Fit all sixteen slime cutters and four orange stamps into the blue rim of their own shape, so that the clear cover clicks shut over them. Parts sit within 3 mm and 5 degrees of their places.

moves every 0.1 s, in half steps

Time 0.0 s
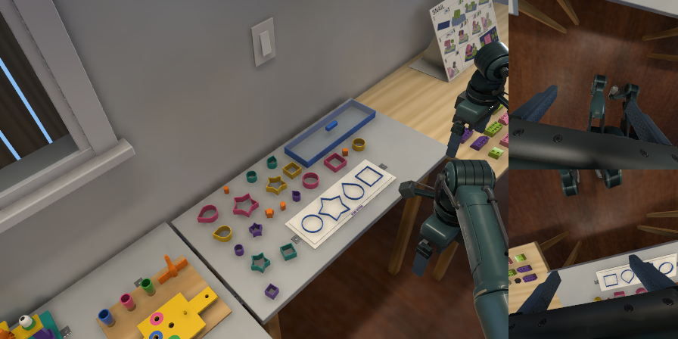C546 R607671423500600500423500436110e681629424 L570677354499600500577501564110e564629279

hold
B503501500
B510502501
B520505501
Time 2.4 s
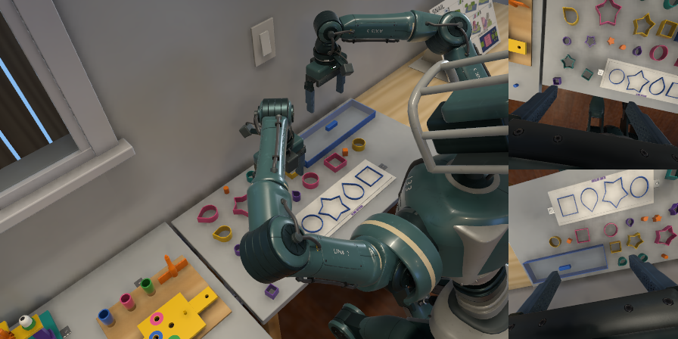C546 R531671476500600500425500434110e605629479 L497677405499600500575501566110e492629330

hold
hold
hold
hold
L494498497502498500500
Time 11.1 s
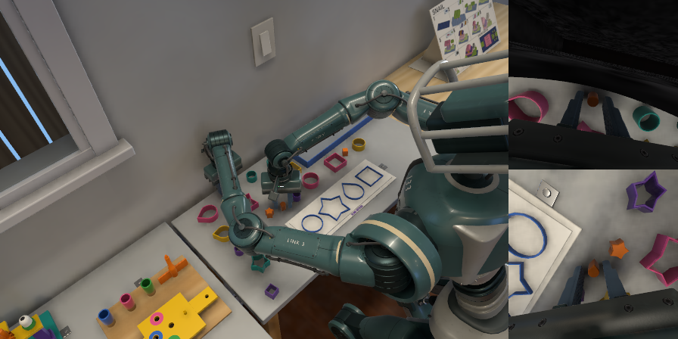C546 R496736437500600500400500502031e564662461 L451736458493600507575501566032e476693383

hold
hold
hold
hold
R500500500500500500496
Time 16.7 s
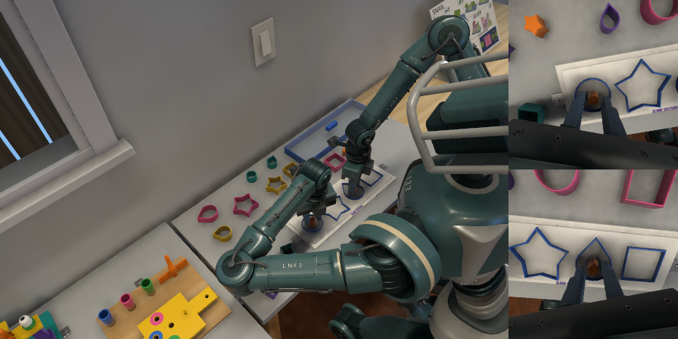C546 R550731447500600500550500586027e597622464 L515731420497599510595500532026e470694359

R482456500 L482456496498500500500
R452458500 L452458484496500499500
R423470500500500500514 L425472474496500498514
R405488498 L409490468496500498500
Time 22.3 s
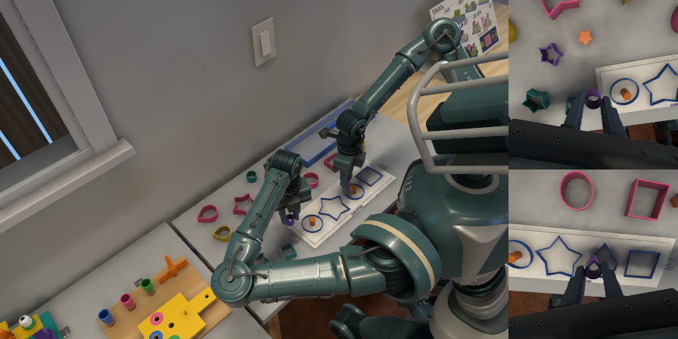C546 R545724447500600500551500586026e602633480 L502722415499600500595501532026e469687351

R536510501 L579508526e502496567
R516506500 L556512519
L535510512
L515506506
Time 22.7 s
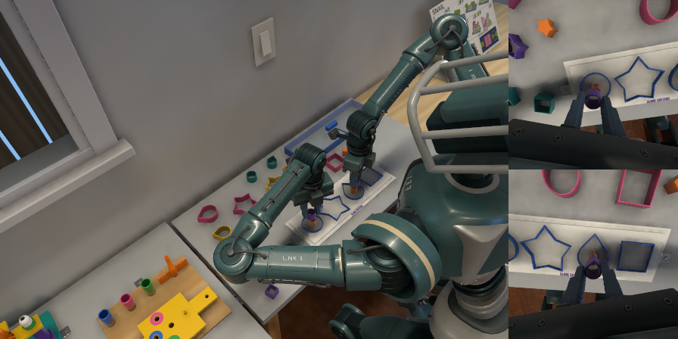C546 R550725447500600500551500586026e605632481 L515724419500600500595500532026e469687363

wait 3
L500500500
hold
R500504500 L500504500
R500510500500498500500 L500510500
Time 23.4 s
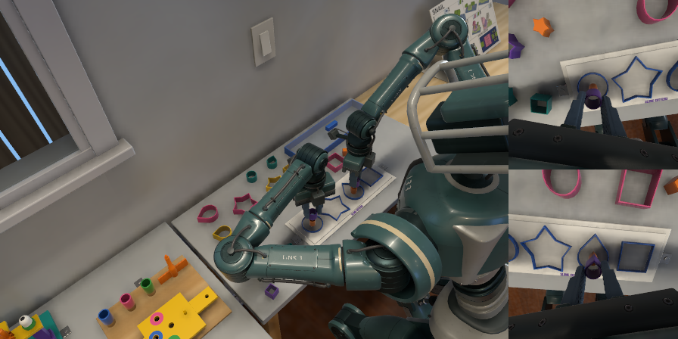C546 R550725447500600500551500586026e605632481 L515725420500600500595500532026e469687363

R500516500 L500516500
R500522500 L500520500
R500528500 L500526500
R500530500 L500530500
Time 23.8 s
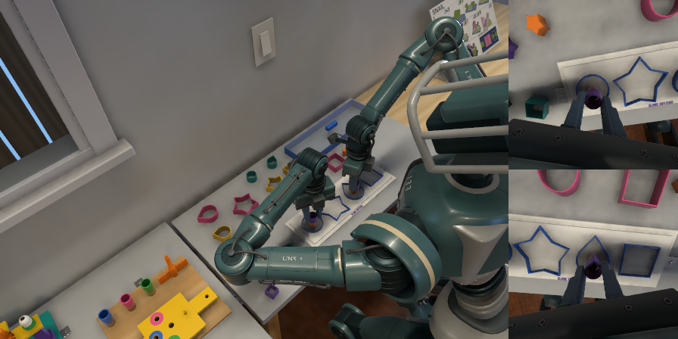C546 R550730447500600500550500586026e602634482 L515729420500600500595500532026e469689362

R500524500 L500526500
R500516500 L500518500
R500508500 L500508498
hold
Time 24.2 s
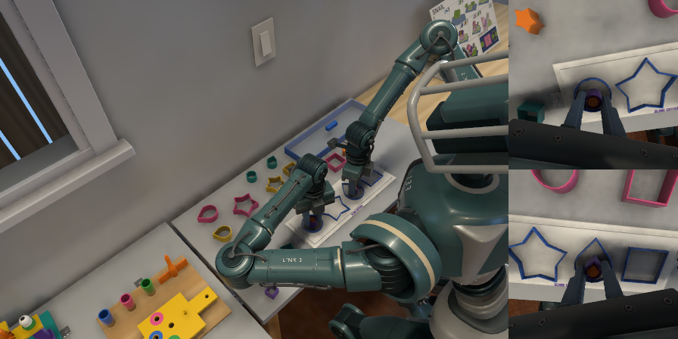C546 R550734447500600500550500586026e600635482 L515733420500600500595500532026e470691362

L500500500
hold
R500500500500500500510 L500500502500500500510
L500500500500500500509
L500498500
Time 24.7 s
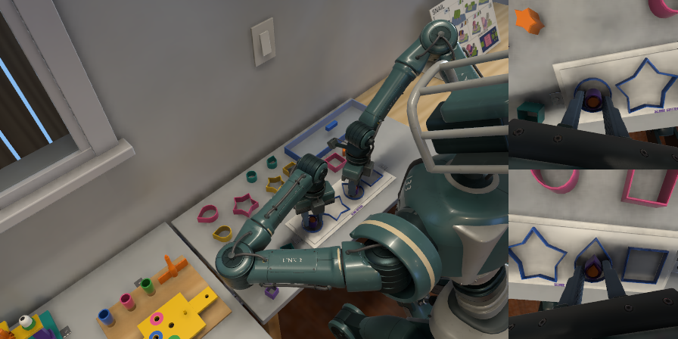C546 R550734447500600500550500586034e600635482 L515733420500600500595500532035e470691362

hold
hold
R500496500 L500498500
R500490500 L500492500
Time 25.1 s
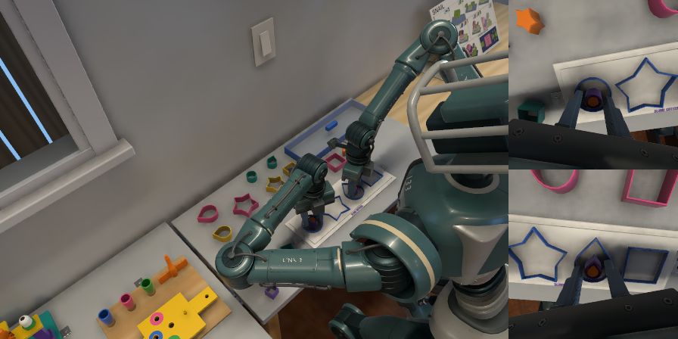C546 R550734447500600500550500586036e601635482 L515733420500600500595500532035e470691362

R500474500 L500476502
R499460506500498500500 L495460505
R500458534500490500500 L476458527
R502464567500480500495 L455466551500500500514e501470520
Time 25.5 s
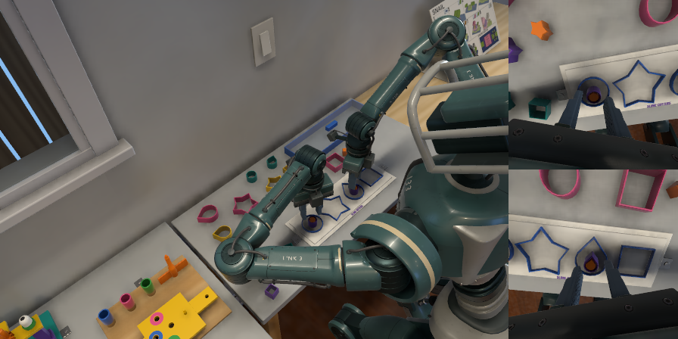C546 R550726450500600500547500588036e606633483 L513726422500600500595500532035e469688364

R503480589500474500500 L443480569e503474527
R501496599500472500500 L436494576e506490533
R501502603500470500500 L432502578e509496539
R501506603500470500500 L432502578
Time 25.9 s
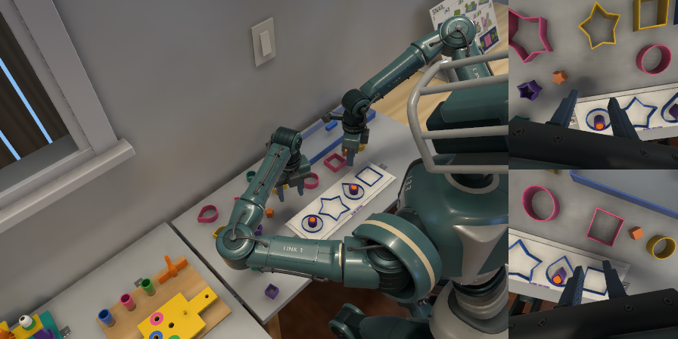C546 R550724471500600500528500596031e617639491 L499723438501600500595500532049e471684371

R502514595500472500500 L431502580
R501520585500476500500 L431502580
R500518563502482500500 L431502580
R501512536502488500500 L432504578
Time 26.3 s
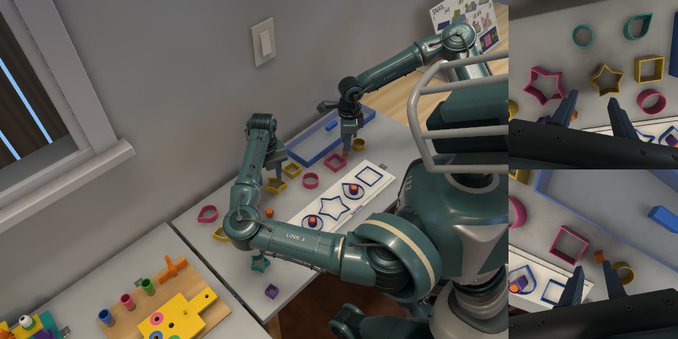C546 R550727489500600500510501599031e621647496 L484723455501600500595499532049e475683383

R502506516 L436514573
L443520565
L460520547
L474514529
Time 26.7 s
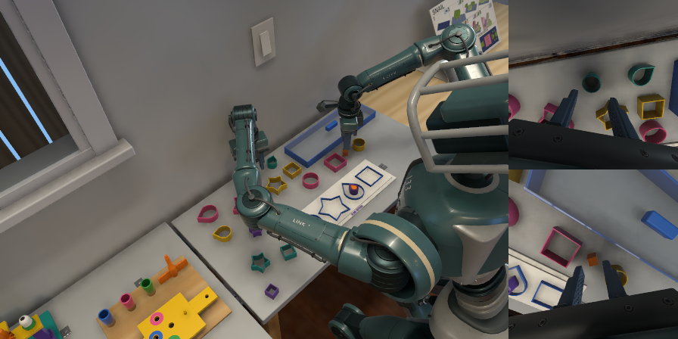C546 R550728491500600500508500600031e621648497 L473726469501600500595499532049e481683395

L488508515
hold
L500500500500500502500
L498500500
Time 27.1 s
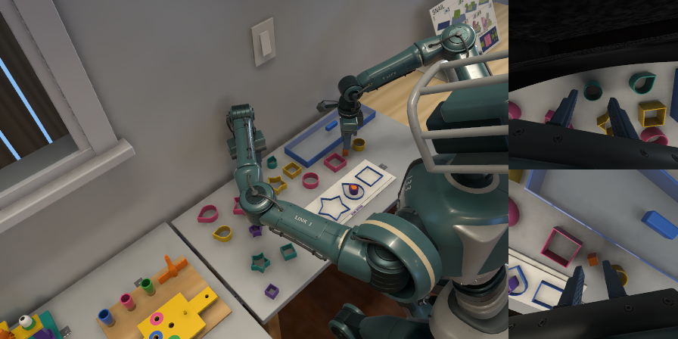C546 R550728491500600500508500600031e621648497 L471727470500600500595500532049e483683397

hold
hold
R498512500500494500500 L502512500
R498524500500490500500 L502524500e499508496
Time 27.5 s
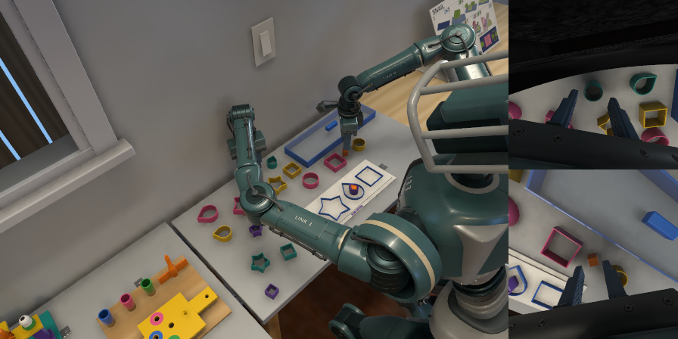C546 R550729491500600500506500600031e621648497 L471728470500600500595500532049e483683397

R498532500 L500532498e497506496
R500534500500498500500e495528511 L500532498e499512496
R500526500e498528512 L500526500
R500518500 L500518500
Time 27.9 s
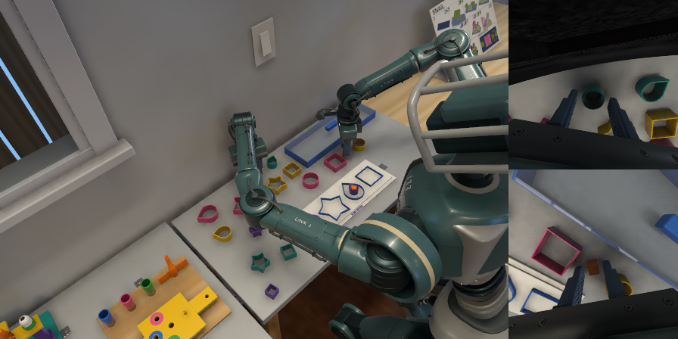C546 R550735491500600500504500600031e620653499 L471735470500600500595500532049e483686397

L500508500
R500502500
hold
R500500500500500500483 L500500500500500500483
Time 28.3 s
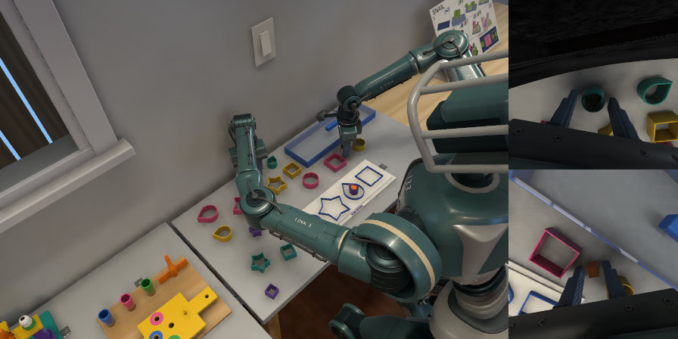C546 R550736491500600500504500600031e620654499 L471736470500600500595500532049e483686397

R500500500
hold
hold
hold
hold
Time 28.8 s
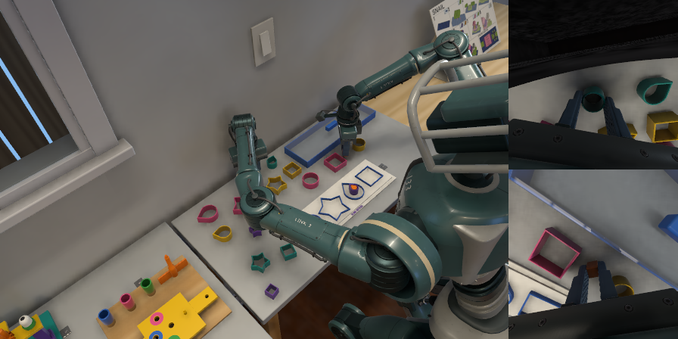C546 R550736491500600500504500600017e620654499 L471736470500600500595500532035e483686397

R500500500500500500496 L500490500500500500496
L500478500
L502458500
L507442495
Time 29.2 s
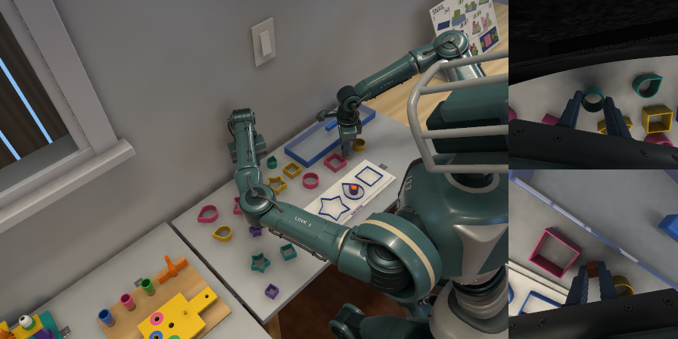C546 R550736491500600500504500600017e620654499 L471731470500600500595500532035e482684397

L526446471
L546464443
L560482427e462500435
L566496424
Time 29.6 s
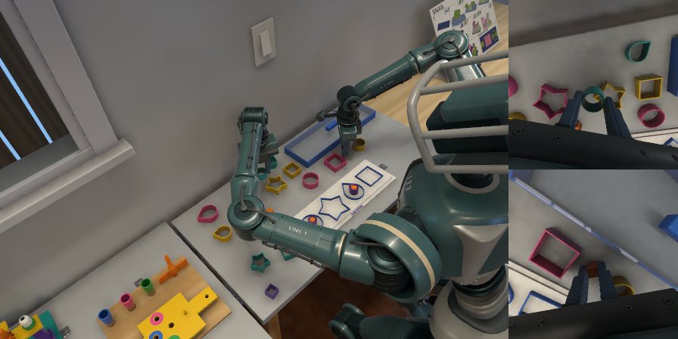C546 R550736491500600500504500600017e620654499 L482722458499600500595501532035e476682386

L568500422
L568500422
L568500422
L569502420498500498500
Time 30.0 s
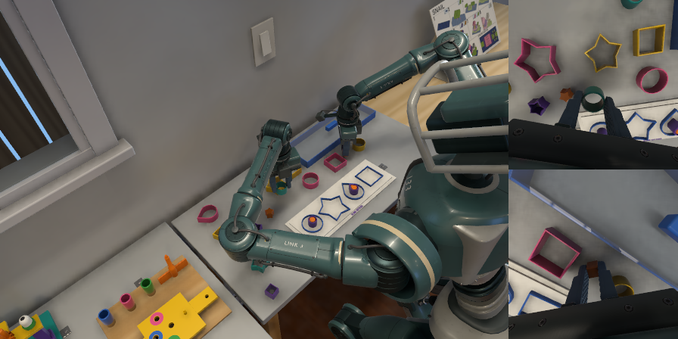C546 R550736491500600500504500600017e620654499 L497722441499600500595501532035e472684374

L569502420e488500454
L566502424
L564506427
L557510435
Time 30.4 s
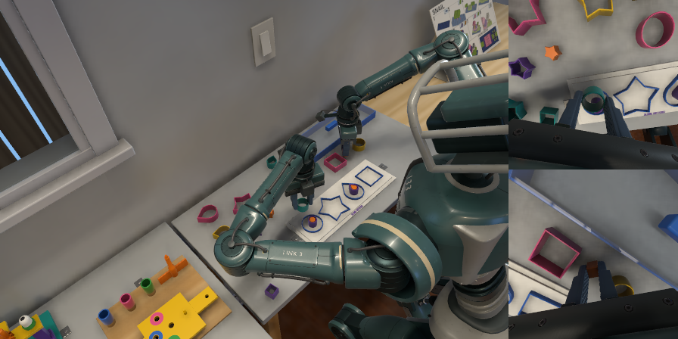C546 R550736491500600500504500600017e620654499 L511723425499600500595501532035e470685365

L540512453
L526510471
L512506487
hold
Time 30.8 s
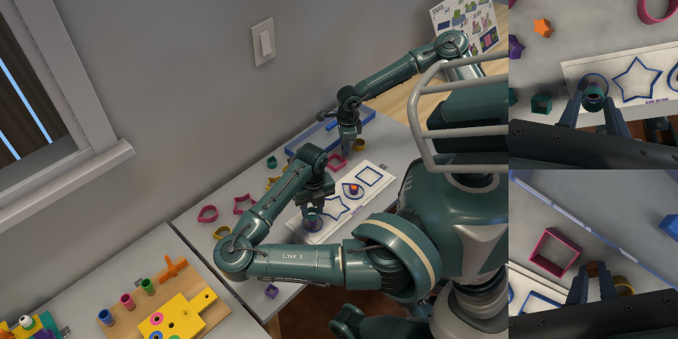C546 R550736491500600500504500600017e620654499 L515725420500600500595500532035e469686363

hold
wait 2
L502506500
L502510498
L502516498
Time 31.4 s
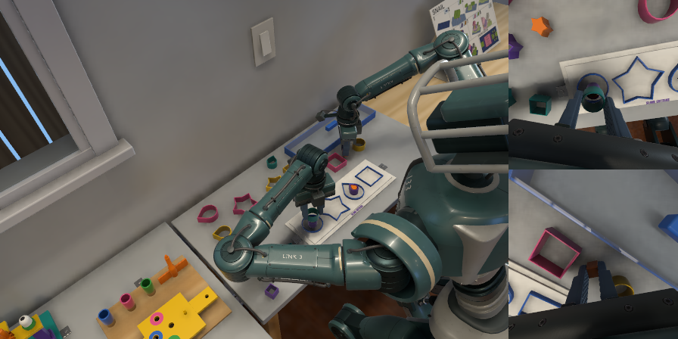C546 R550736491500600500504500600017e620654499 L515726420500600500595500532035e469686363

L500520500
L500526500
L500530500
L500526500
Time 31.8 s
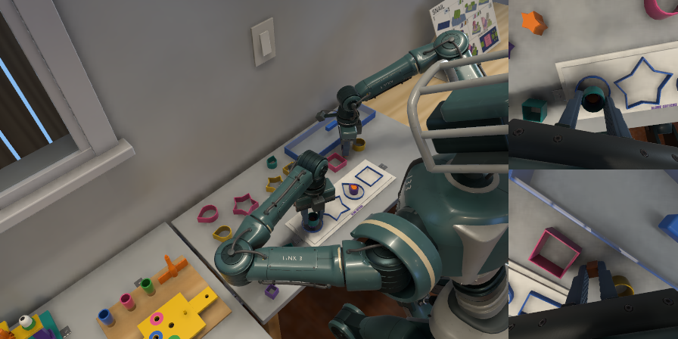C546 R550736491500600500504500600017e620654499 L516732420500600500595500532035e469689362

L500516500
L500508500
hold
hold
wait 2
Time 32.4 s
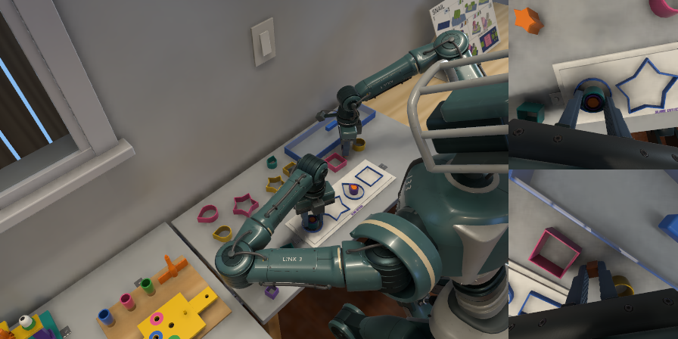C546 R550736491500600500504500600017e620654499 L515734420500600500595500532035e470690362

R500490500 L500500500500500498510
R500478500
R500458500500508500500 L500496500500500500500
R503444494500520500500 L500490500
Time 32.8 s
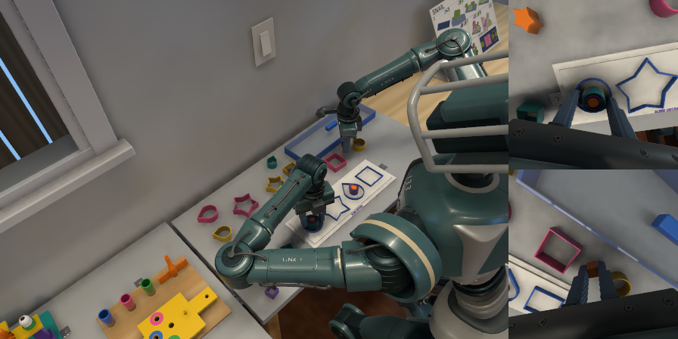C546 R550731491500600500506500600017e621652499 L515733420500600500595500532045e470690362

R516448466500538500500 L500474500
R530462435500554498500 L494460503
R539480418500560498500e517456478 L468458514
R541494413498560500500e513458477 L438464524500498500494
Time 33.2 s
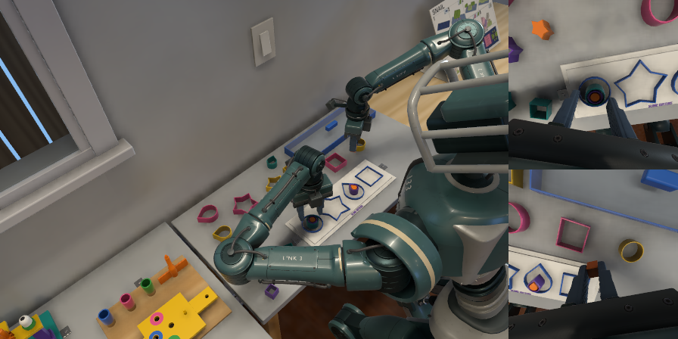C546 R556723479500600501541499591017e625643495 L512726421500600500595500532045e469687362

R539504418498558500500 L417480532
R534510426498554500500 L409496537500498502500
R525512447500540498500 L411512537500496502500
R516510468500524498500 L421522532e500500500
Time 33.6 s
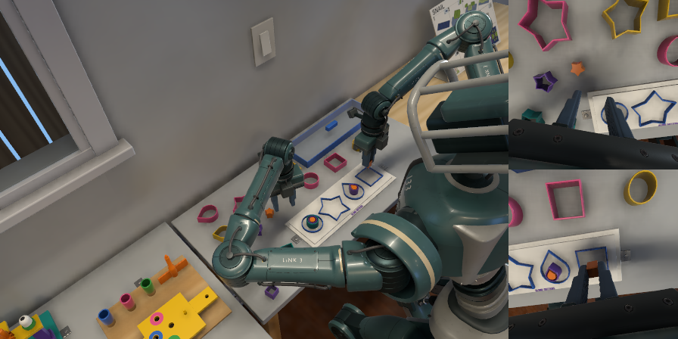C546 R563724464500600501572500569017e625637491 L494724428500600500594500534039e469686360

R506506485 L441522523
L464514514
L485508508
hold
